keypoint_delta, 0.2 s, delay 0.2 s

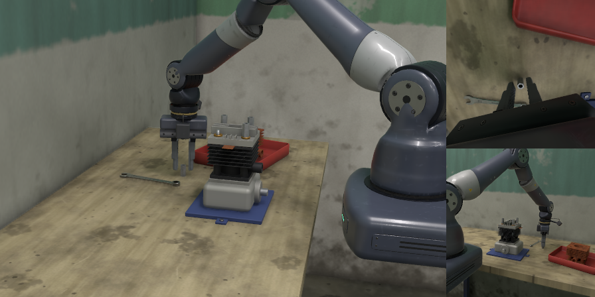R -85 448 1414, 0 100 0, 100 0 1, 26. Base. Camera 1238, 1 27 96, 100 -3 0

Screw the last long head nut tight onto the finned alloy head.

R500502500526500501474500500 B500500500
